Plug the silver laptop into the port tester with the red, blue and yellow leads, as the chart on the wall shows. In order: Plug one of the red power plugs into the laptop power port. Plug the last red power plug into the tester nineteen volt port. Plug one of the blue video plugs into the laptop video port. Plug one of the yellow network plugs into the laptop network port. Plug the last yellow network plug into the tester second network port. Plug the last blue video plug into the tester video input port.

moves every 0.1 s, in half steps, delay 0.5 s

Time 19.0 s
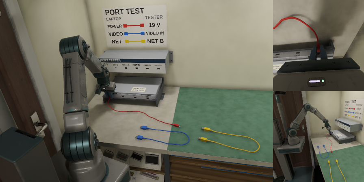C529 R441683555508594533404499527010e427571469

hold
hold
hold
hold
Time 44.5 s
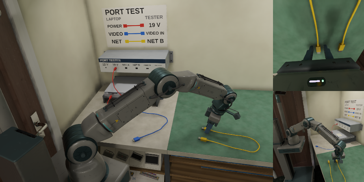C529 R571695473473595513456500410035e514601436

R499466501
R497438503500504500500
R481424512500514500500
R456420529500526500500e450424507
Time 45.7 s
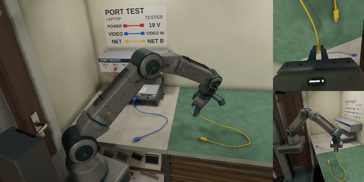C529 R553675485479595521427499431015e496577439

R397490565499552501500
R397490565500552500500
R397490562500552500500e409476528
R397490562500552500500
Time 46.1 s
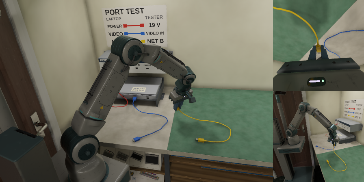C529 R534674498487595528409500459015e484568441

R409502563500544500500
R432518559500532500500
R460538552500522503500
R483550544
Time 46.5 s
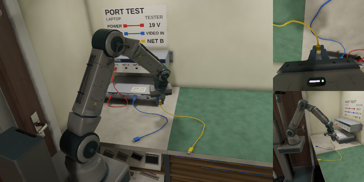C529 R510671513499595530400499500015e462559447

R498550534500504500500
R504538523
R502520514
R501508504
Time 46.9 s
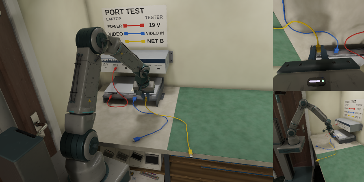C529 R495674525507595529403499525015e451561455

hold
hold
hold
R505500509501500499500
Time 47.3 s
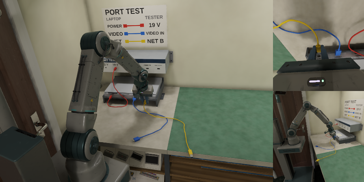C529 R495683530507595529404499527015e452566462

R510500518503500500500
R512500522
R509498519
R505498517501500499500
R505500517
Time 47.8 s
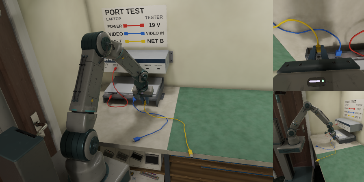C529 R496683531508595530404499526015e453566462

R506502519501500499500
R506500522504502499500
R507500523
R507500523504500499500
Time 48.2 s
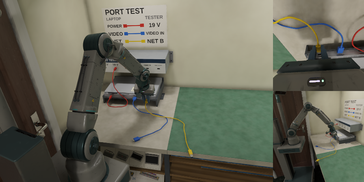C529 R498683535507595531404499526015e454568464

R507500523506500497500
hold
hold
hold
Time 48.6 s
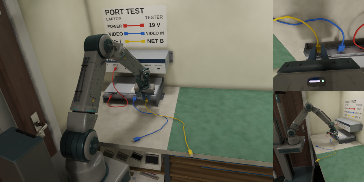C529 R498683537508595531404499527014e454570466

R505502512506500497500
R504502507509500498500
R504502507509500498500
R504502510509500498500
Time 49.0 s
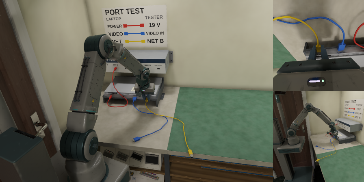C529 R498683538508595531404499527014e454570466

R505502514509500498500
R507502520509500498500
hold
hold
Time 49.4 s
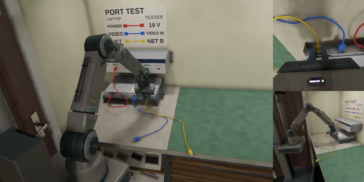C529 R498683538508594533404499527014e455570465

R505502517504502499500
R505500514500502500500
R502498509493500501500
R503498506489500502500
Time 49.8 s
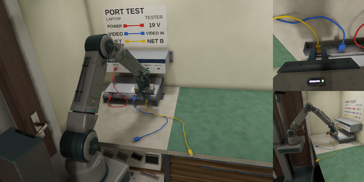C529 R498683538508594534404499526014e455570465

hold
R504500510
R506500516504500499500
R506500519
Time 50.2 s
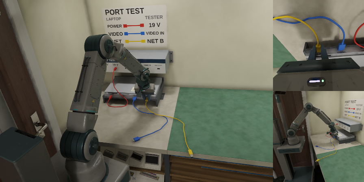C529 R498683538508595531404499527014e454570466

R506500519
hold
R506500519506502497500
hold
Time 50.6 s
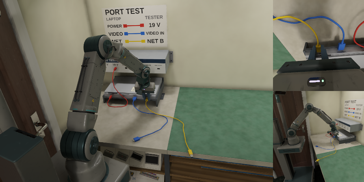C529 R499682539507596527404499526014e453572468

hold
hold
R505500512503500497500
R504500507501500499500
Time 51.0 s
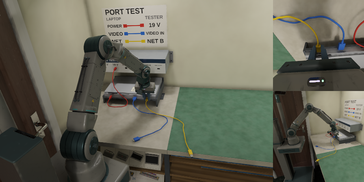C529 R499682539506596527404499527014e453572468

R503500500
R502500496500500500500
R500500494
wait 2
R499500496497500500526
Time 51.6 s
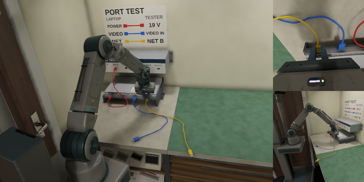C529 R499682539507596527404499527014e453571468

hold
R500500497
hold
hold
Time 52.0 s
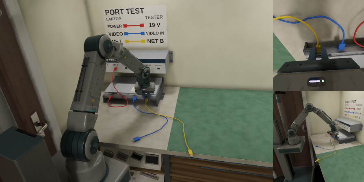C529 R499682539507596528404499527014e453571467

hold
R499490493
R498476486
R495454470501502501500
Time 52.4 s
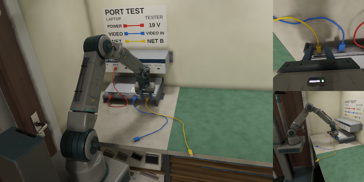C529 R499683538507596527404500527040e453571468

R498442453501506501500e476458455
R514452431500524500500e471458453
R531472418501542499500
R538492420501556499500
R538502428500560500500
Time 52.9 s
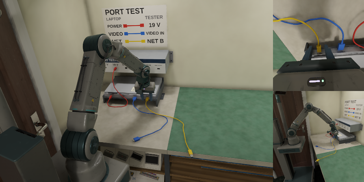C529 R499680537507596527404500527040e452569466

R533506435500562500500
R535506437500562497500
R536504435500562497500
R536506435500562497500
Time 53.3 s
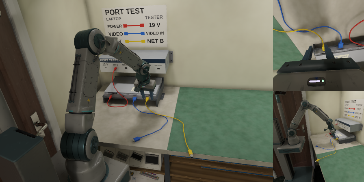C529 R502671522513596526411499546040e447560455

R535506434499562499500
R532506434499562499500
R533504435500562497500e474522531
R533506435500562497500e478526536
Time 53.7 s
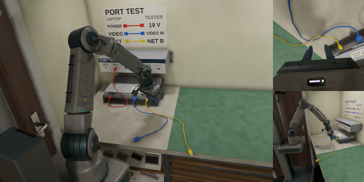C529 R509672508523595519440499580040e441560456

R532506434499562499500e485528537
R532506434499562499500e491532538
R532506434499562499500e495534539
R529506434499560499500e502538541
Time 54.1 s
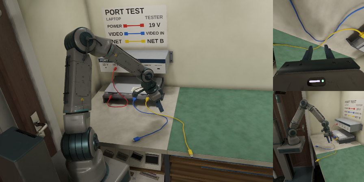C529 R516673494530595507481499598040e436562460

R529506434499562499500e509538540
R529506434499562499500
R529506434499562499500
R529504434499560499500
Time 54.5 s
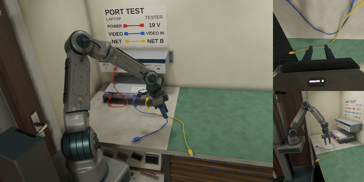C529 R523674481531595493525499597040e434569468

R528504435497560500500
R528506435497562500500
R528506432497562500500
R529506431499560499500
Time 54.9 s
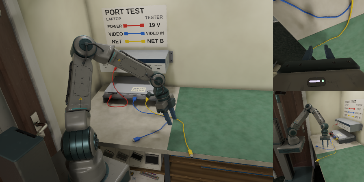C529 R529675467526594479565499576040e438577475

R531506427499548499500
R534506427497536500500e562528501
R527504443499520501500e548518497
R518504463500508500500
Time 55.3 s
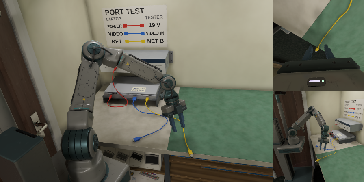C529 R534676455516594470589500546040e445583480

R507502483
R503500495
hold
hold
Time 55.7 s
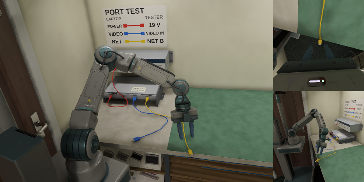C529 R541677438504593464600500510040e460591481

R499512499500500500495
R499526499
R499548499500502500500
R499562499500504500500
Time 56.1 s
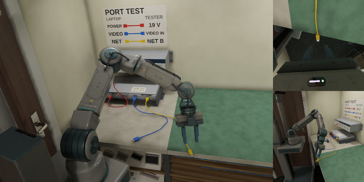C529 R542678435503593465600500508040e462591480

R499562499
R500552500
R499536499
R499522499
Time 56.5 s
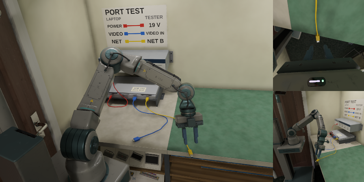C529 R542681435503593464600500508035e463593481

R500510500
hold
hold
R500506500500500500464
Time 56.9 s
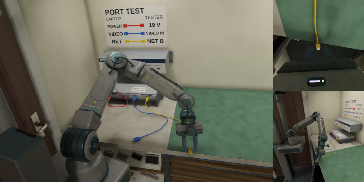C529 R542693435503593464600500507035e467598483

hold
hold
hold
R496500498
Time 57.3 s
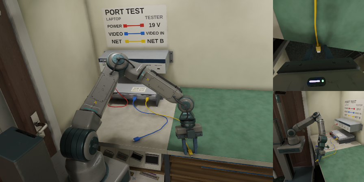C529 R542694435503593464600499507035e467598483

R496488498
R497462500500498503500
R500432503500494500500e475468493
R495410515500482500500e454452490
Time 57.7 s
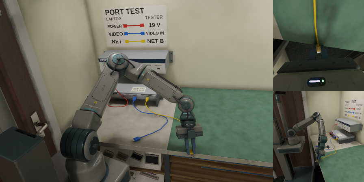C529 R543694435504593465600498507015e467598483

R483400534500466500500
R470410556500452500500
R461436573497442500500
R457460584497438500500
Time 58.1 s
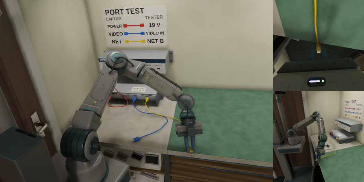C529 R542687435503593465600500508015e464595482

R455470588500438500500
R455472588501438501500
R455474588500438500500
R454474590500438500500
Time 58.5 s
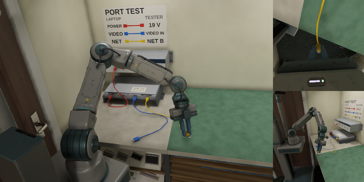C529 R537670445515593467592499539015e448581478

R453474591500438500500
R453472591500438500500e458466457
R453472591500436500500e468468456
R451474592501436501500e478468455
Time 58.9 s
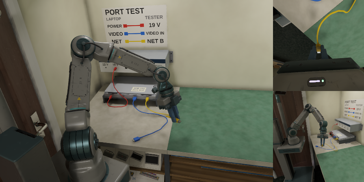C529 R528664464527593477566500575015e432571471

R451474589501438501500
R451472589501438501500
R450472591500438500500
R448472592501438499500
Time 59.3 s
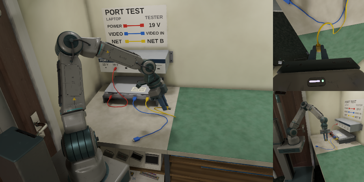C529 R519659480534593489532500595015e424566464

R448474592503438500500
R448472589501438501500
R448472589501438501500
R447472591500438500500
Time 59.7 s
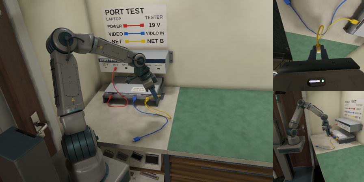C529 R508652502535593507481500598015e422558453

R446472589500436500500
R447474591501438501500
R445474592501440501500
R452482594501448501500e515524540
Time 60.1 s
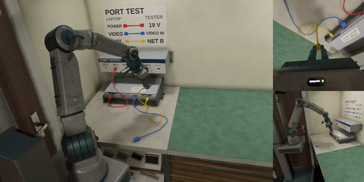C529 R497647520528593522441499580015e425556449

R464494591501460501500
R483510585501474501500
R499520576501488499500
R507524561501496499500
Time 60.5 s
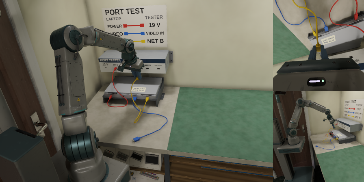C529 R487642537518593531414499552015e429556450

R507522544
R507512523501500501500
R504504507
hold
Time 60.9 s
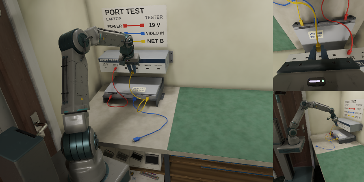C529 R481642555509594534404499528015e432562460

R501500499
hold
hold
R505500509501500499500
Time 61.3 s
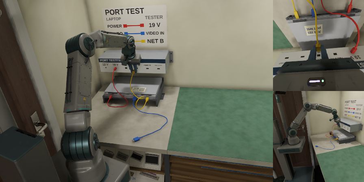C529 R483645563508593535404499527015e435569469

R510500518
R512500522
R509500519
R505500517503500500500
R505500517
